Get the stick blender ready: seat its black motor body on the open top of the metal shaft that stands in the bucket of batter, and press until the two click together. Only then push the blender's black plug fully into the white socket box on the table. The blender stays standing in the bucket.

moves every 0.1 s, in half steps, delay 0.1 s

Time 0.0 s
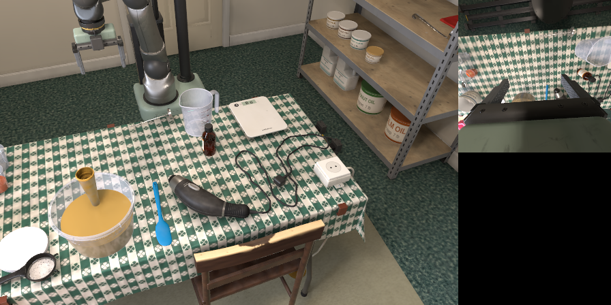C544 R405658503500600500594500534110e418634585

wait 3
Re501490504
R500502500e500482508
Re500480508
Re502478509
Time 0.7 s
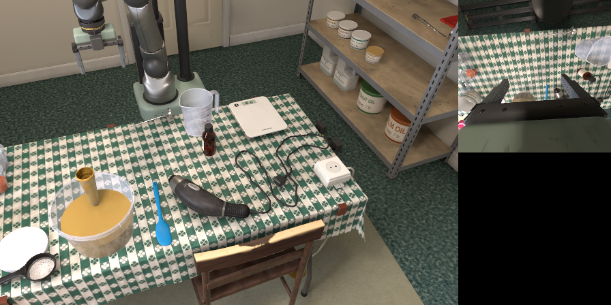C544 R405658503500600500594500534110e418632586

Re502474509
Re500470510
Re500466510
Re502464511
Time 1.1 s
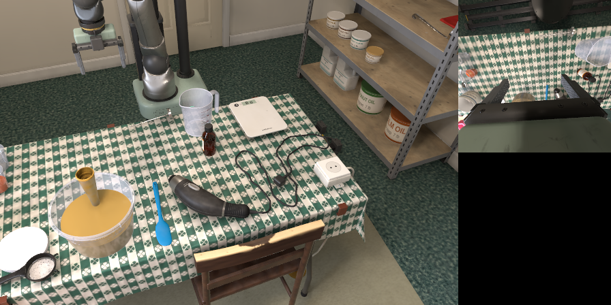C544 R405658503500600500594500534110e419627588

Re502462511
Re502460511
Re502458509
Re500458508
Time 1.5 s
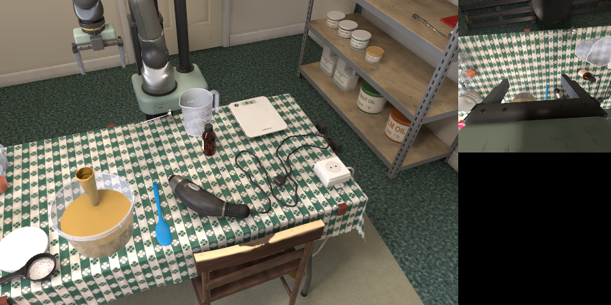C544 R405658503500600500594500534110e419618590

Re501458506
Re501458506
Re501458504
Re499458504
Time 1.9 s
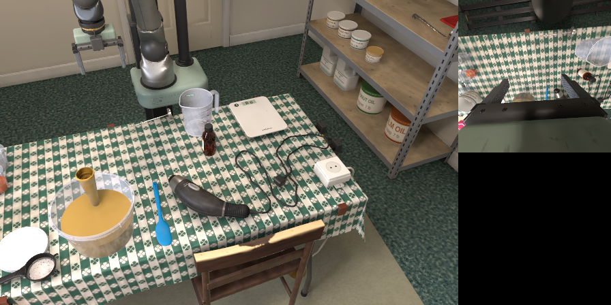C544 R405658503500600500594500534110e419609592

Re500458502
Re500458502
Re500458500
Re500460498
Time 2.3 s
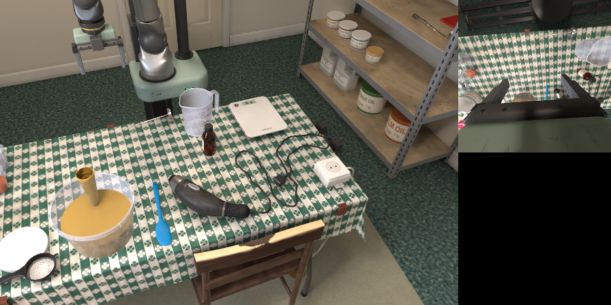C544 R405658503500600500594500534110e419599592

Re500460498
Re500460498
Re501460496
Re499460496
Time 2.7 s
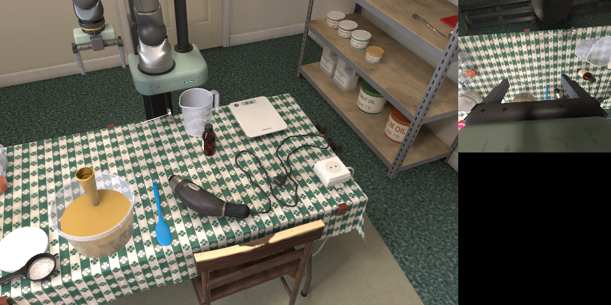C544 R405658503500600500594500534110e419591592

Re499460494
Re499464494
Re499472496
R500498500e499478496
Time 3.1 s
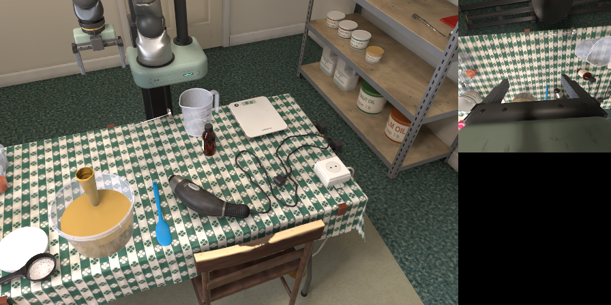C544 R405658503500600500594500534110e419582590

Re501482496
hold
Re500490498
hold
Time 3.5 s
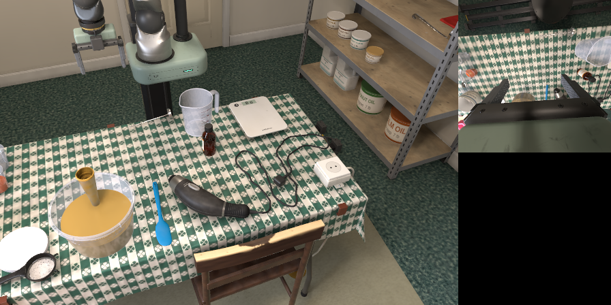C544 R406658503500600500594500534110e419578590

hold
hold
hold
R522504494498498500460
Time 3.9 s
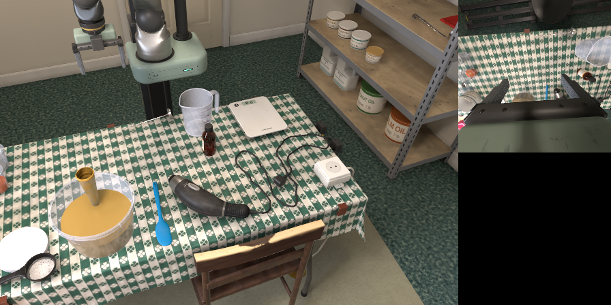C544 R405658503500600500594500534110e419577589

R546512487496496497460
R570518480493496496465
R583522477491496496500
R593524475491494494500
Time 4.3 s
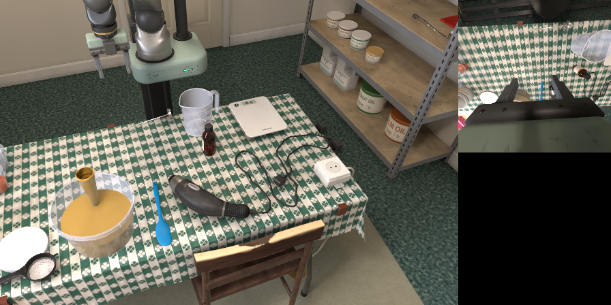C544 R417661499502600496593500536060e421577589

R596526471491494494500
R598526472491494494500
R598526474489492494500
R598526474489492494500
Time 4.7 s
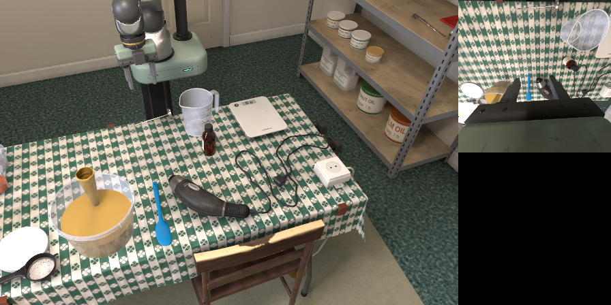C544 R436666494506599491592498540060e424579585

R598526472491494494500
R598526472491494494500
R598526474489494494500
R598524474489494494500
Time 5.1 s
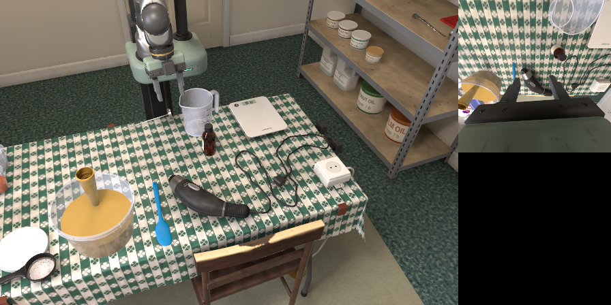C544 R460673487511598483589498546060e429581579

R596524471491494494500
R596526473491494494500
R598526474489494494500
R598526474489494494500
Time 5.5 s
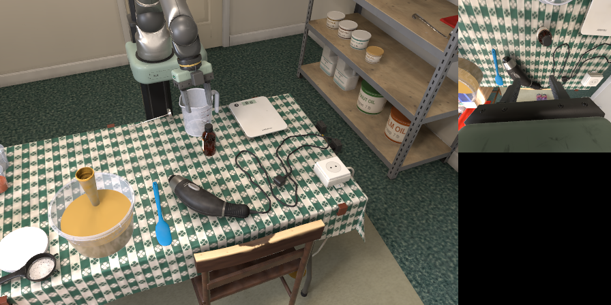C544 R479678482516596478587497549060e436586571

R598526472491492496500
R598526472491492496500
R598526474489494494500
R598524474489494494500
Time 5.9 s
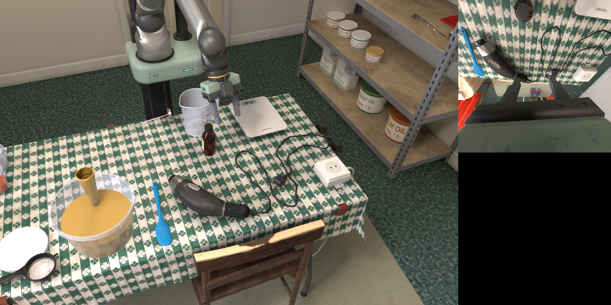C544 R504685475521593471584498555060e446593564

R598524474489494494500
R598526474489494494500
R596528473489494494500
R590538472491494494500
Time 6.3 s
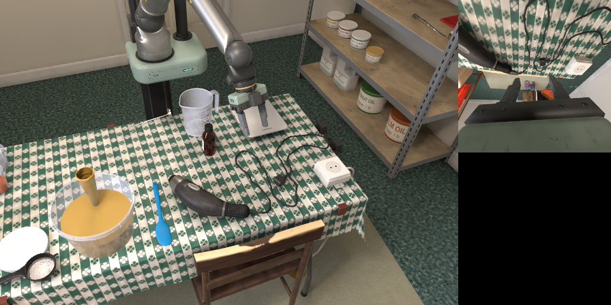C544 R525690469527590465581499558060e457602557

R580550472489492494500
R557566473489494494500
R533576478491494494500
R514570482493496494500
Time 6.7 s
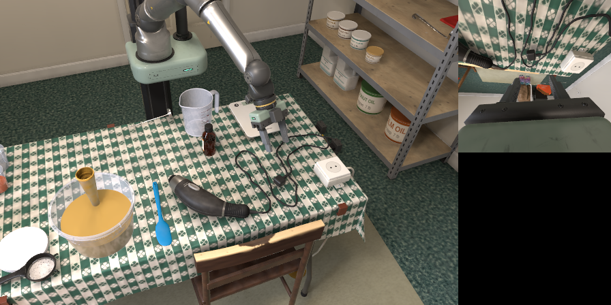C544 R541703464532586460578500563060e468615551

R505556487495498497500
R501530494
hold
R498500500
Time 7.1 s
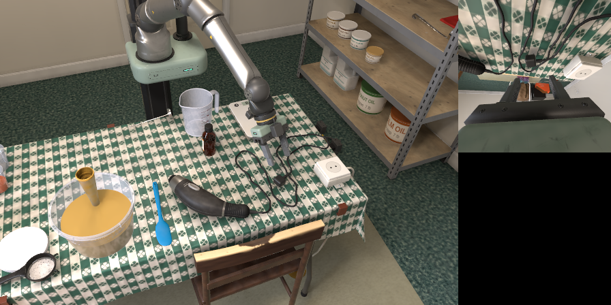C544 R542713461535584458577500564060e470622548

hold
hold
hold
R496522497502498500490
R495544493
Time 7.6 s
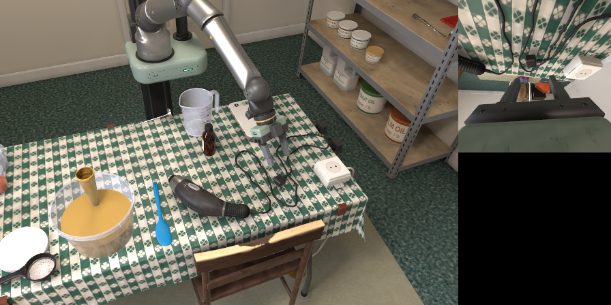C544 R542713461535584458577500564060e470622548

R494554491502500500500
R498552491
R500544490
R504536491
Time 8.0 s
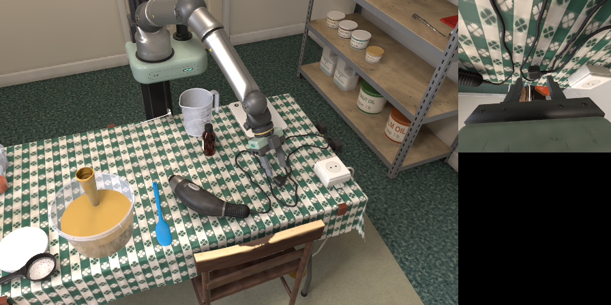C544 R541723459535585459577500564050e471629544

R506528491
R508524489502500502500
R506514493
hold
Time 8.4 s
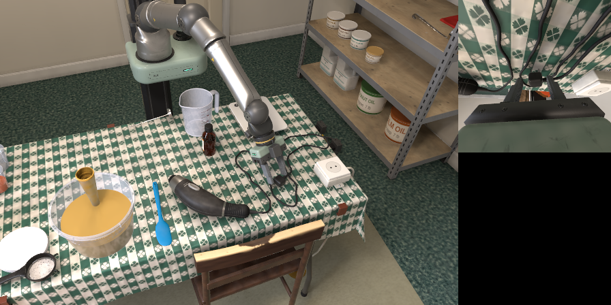C544 R543731457534585460577500564050e472636542

hold
R500500500500500500460
R500500500500500500460
R500500500500500500460
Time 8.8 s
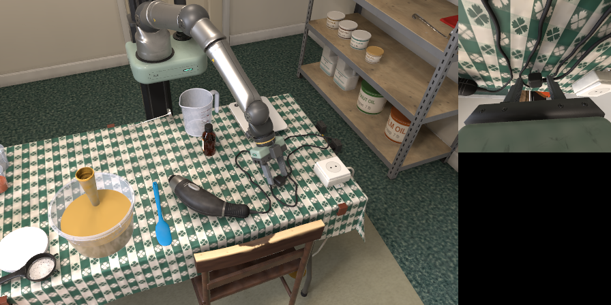C544 R542731457534585460577500564050e473636542

R500500500500500500490
R500500500500500500490
R500500500500500500490
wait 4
R504478503500498500500
R507454504500494500500
R511436508500488500500
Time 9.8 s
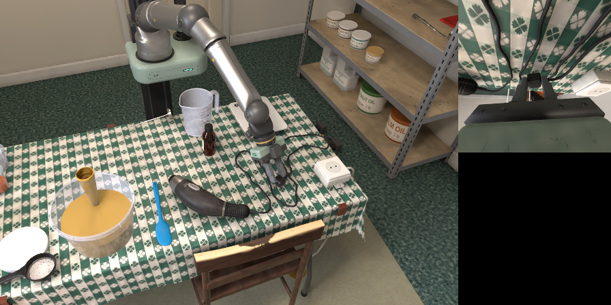C544 R543729457534585460576500565029e472635542

R516432512500484498500
R527442518500476498500
R534462522502470498500
R536486524502468498500
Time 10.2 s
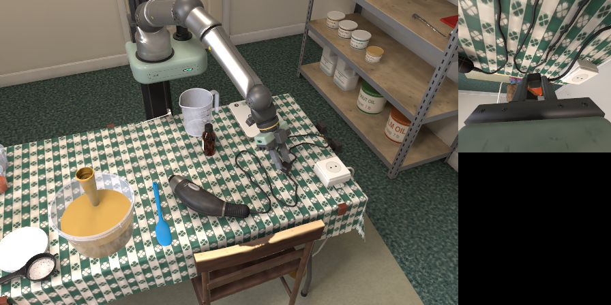C544 R546717459538585464569499572029e468629542

R537500526502466498500
R537506526502466498500
R536508524500466498500
R535510526500466498500
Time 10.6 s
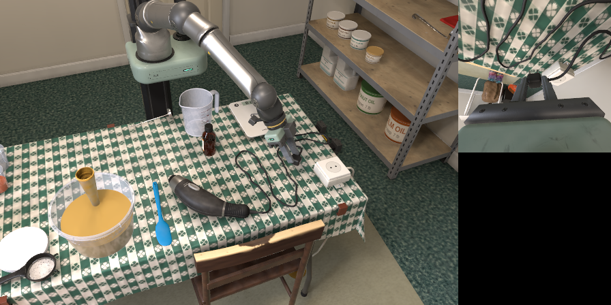C544 R555714466547585478546498589029e466634539

R535516526502466498500
R530536523502472500500
R525556518500478500500
R518558514500486498500
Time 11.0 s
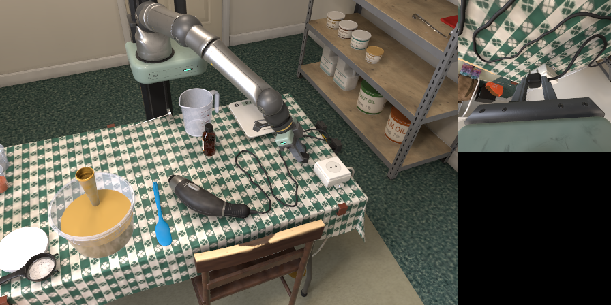C544 R561717470552585489525497597029e468644536

R509548508500492498500
R504532503
R502524500
R500512500
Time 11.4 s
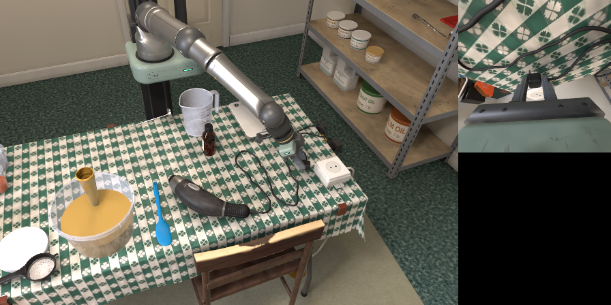C544 R565729473553585495516496599029e470653535

hold
hold
R500500500500500500523
hold
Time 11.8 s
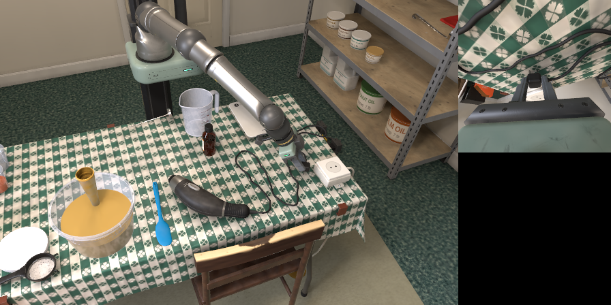C544 R565731473553585495516496599029e470654535

hold
hold
R494488499
R486468499
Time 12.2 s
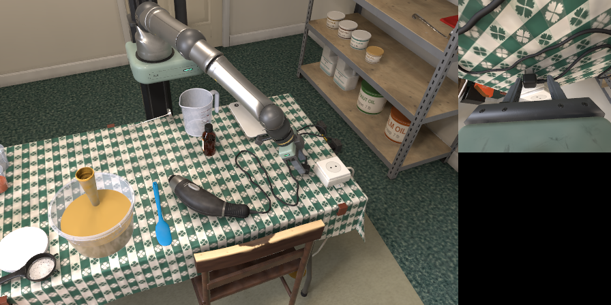C544 R565731473553585494516497599052e470654535

R476446497502502502540
R466430495501504504540
R456422487503506507540
R446422476502510509519
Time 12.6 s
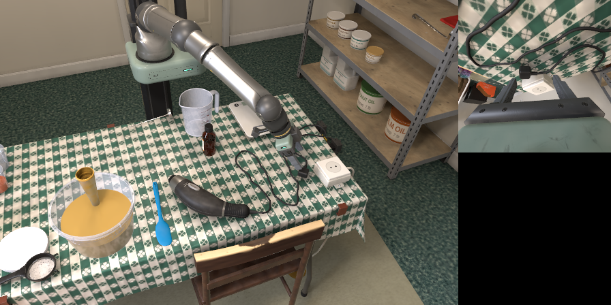C544 R560720472552585494517496598091e466644535

R432438471504514511500
R417460468506516511500
R407480464505516513500
R403494465505518513500
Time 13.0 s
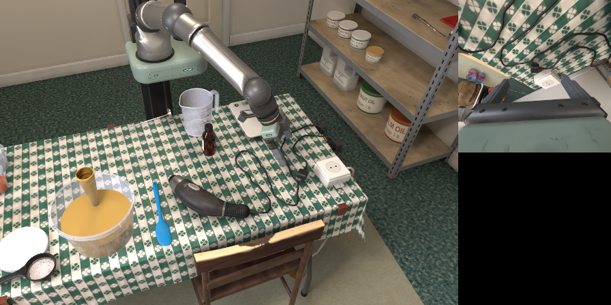C544 R547707467545589492526496597110e459633536

R403500467505518513500
R399502464505516515500
R401504467505516515500
R401502467505518513500
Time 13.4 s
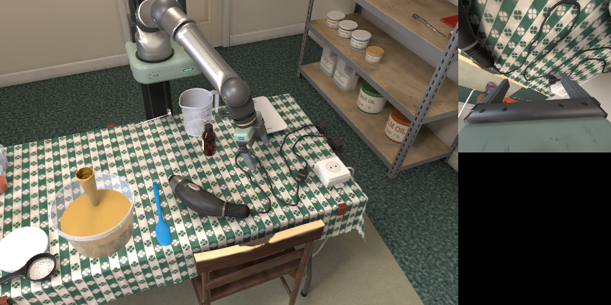C544 R523706458533594490540495591110e452628535

R401500467505518513500
R403502467505518513500
R401504467505516513500
R403510467505516513500
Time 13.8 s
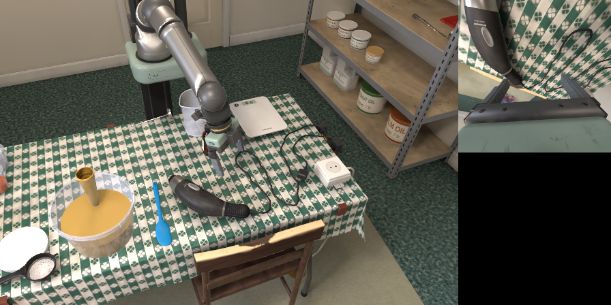C544 R501706451522597490553496585110e445626533

R406520470505514513500
R414530472504512511500
R427534476502510509500
R444532482501506504500
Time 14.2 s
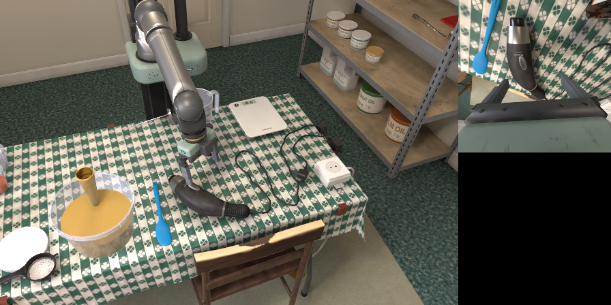C544 R480710444512599492562499578110e440630530

R464522488502504502500
R483510494
hold
hold
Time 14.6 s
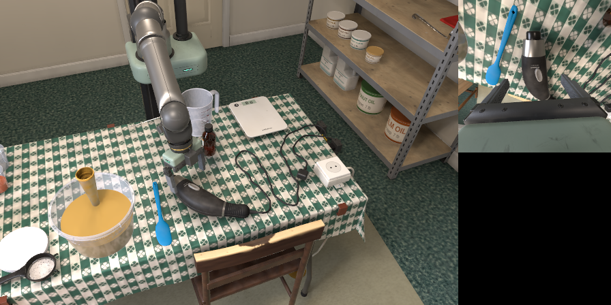C544 R472715441510599493565499576110e438633528

hold
R498520500503500505500
R496542499506502509500
R496558497508504512500
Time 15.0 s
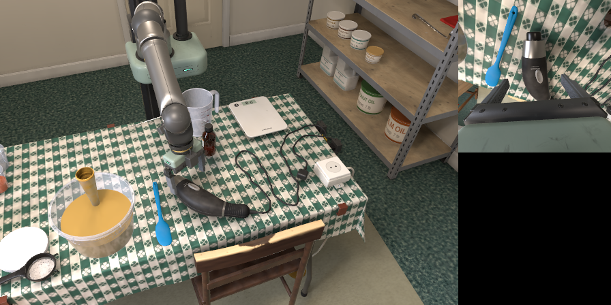C544 R471718441507600494565500576110e438635528

R496560497508504512500
R498560500507502508500
R498554500503500505500
R496544499
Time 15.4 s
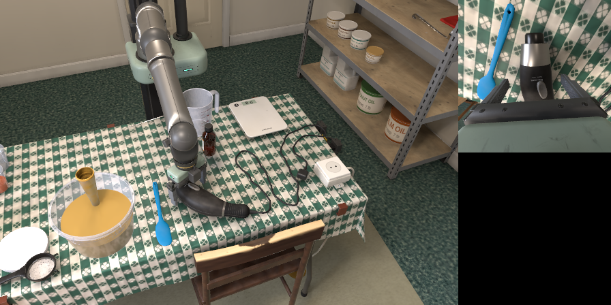C544 R471731441500600500567500575110e443648525

R500536500
R500520500
hold
hold
